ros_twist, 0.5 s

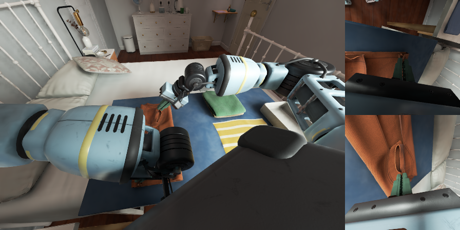R 549 -190 864, 40 48 -78, 34 72 61, 3. L 334 0 833, 22 47 -86, 35 78 52, 4. Base. Head -31 49. Camera 204 -41 1233, 56 -34 -75, -52 -85 0

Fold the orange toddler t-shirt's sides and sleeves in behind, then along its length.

right_twist: {linear: {x: -0.009, y: -0.018, z: -0.055}, angular: {x: 0.13, y: -0.05, z: 0.00}}
right_gripper: {position: 0.005}
left_twist: {linear: {x: -0.002, y: -0.004, z: -0.012}, angular: {x: 0.11, y: -0.04, z: 0.00}}
left_gripper: {position: 0.003}
cmd_vel: {linear: {x: 0.000, y: 0.000}, angular: {z: 0.000}}
head: {pan: 0.00, tilt: 0.00}
